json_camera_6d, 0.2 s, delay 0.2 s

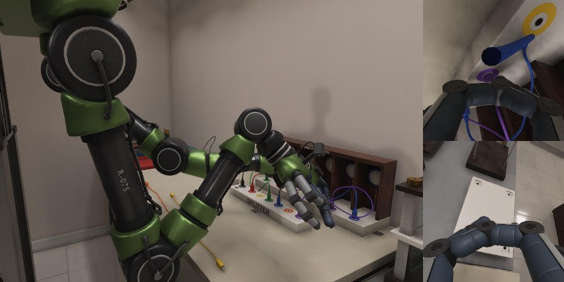R 211 145 524, 32 70 -63, -70 -27 -66, 0, tips 0 -11 146, 12 -22 97, -12 25 146. L 388 203 933, 59 79 14, 47 -48 74, 0, tips 0 8 144, 12 21 97, -12 -12 142. Base. Camera 419, 0 -98 -19
{"right": {"position": [0.211, 0.145, 0.524], "rotation": [0.637, -0.657, -0.403, -0.699, -0.273, -0.661], "gripper": 0.000, "thumb": [0.000, -0.011, 0.146], "index": [0.012, -0.022, 0.097], "middle": [-0.012, 0.025, 0.146]}, "left": {"position": [0.388, 0.203, 0.933], "rotation": [-0.651, 0.373, 0.661, 0.472, -0.484, 0.737], "gripper": 0.000, "thumb": [0.000, 0.008, 0.144], "index": [0.012, 0.021, 0.097], "middle": [-0.012, -0.012, 0.142]}, "base": [0.000, 0.000, 0.000]}

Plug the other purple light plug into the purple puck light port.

{"right": {"position": [0.212, 0.145, 0.524], "rotation": [0.638, -0.657, -0.402, -0.699, -0.275, -0.661], "gripper": 0.000, "thumb": [0.000, -0.011, 0.146], "index": [0.012, -0.022, 0.097], "middle": [-0.012, 0.025, 0.146]}, "left": {"position": [0.388, 0.211, 0.934], "rotation": [-0.655, 0.369, 0.659, 0.472, -0.483, 0.738], "gripper": 0.000, "thumb": [0.000, -0.009, 0.135], "index": [0.012, 0.022, 0.098], "middle": [-0.012, 0.011, 0.130]}, "base": [0.000, 0.000, 0.000]}
